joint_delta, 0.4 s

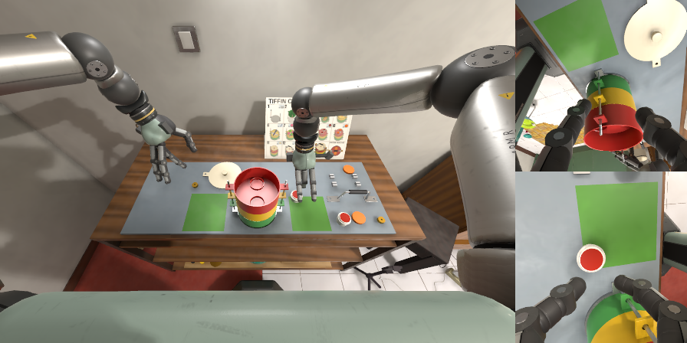R joints 106 21 -123 91 -73 22 -24, 514 -168 149, -19 -10 -98, -98 1 19, 28, tips 0 -25 145, 23 102 129, 0 21 147, -23 102 130. L joints 125 51 -125 103 -64 37 -61, 510 237 282, -10 -36 -93, 90 -42 6, 45, tips 0 44 145, 23 -92 137, 0 -18 157, -23 -92 137. Torso joints 800. Base. Head 0 52. Camera 131 1 699, 61 0 -79, 0 -100 0

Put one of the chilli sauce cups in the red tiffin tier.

R500500500501499500500485t500508500i500501500m500492500r500501500 L500500500501500500500500t500500500i500500500m500500500r500500501 B500500500 E501500
